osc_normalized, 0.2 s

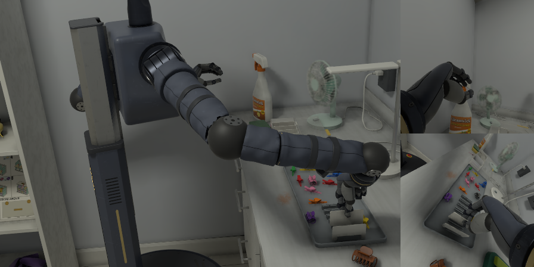R 427 -534 71, 0 0 -100, 25 97 0, 0, tips 15 40 124, 24 54 125, 6 53 125, -10 40 60, -21 40 54. L 354 242 231, 89 -43 -13, -32 -40 -86, 15, tips 15 -32 124, 21 -62 125, 4 -62 125, -13 -62 121, -28 -64 109. Base. Camera -164 -1438 753, 23 89 -39, 96 -28 -8

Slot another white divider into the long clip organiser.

[0.008, 0.086, 0.164, 0.000, 0.000, 0.000, 1.00, 0.000, 0.000, 0.000, 0.000, 0.000, 0.000, 0.000, 0.000, 0.000, 0.000, 0.006, -0.009, -0.002, 0.005, -0.012, 0.000, 0.000, 0.000, 0.000, 0.000, 0.000, 0.69, 0.000, 0.000, 0.000, 0.000, 0.000, 0.000, 0.000, 0.000, 0.000, 0.000, 0.000, 0.000, 0.000, 0.000, 0.000, 0.000, 0.000, 0.000]
